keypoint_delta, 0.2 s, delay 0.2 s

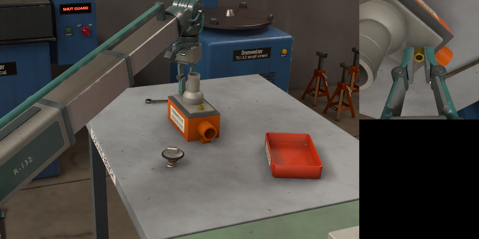R 27 534 1446, 0 100 0, -88 0 47, 13. Base. Camera 635, 1 40 92, 100 -2 0

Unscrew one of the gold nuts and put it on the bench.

R500499500489500525511500475 B500500500
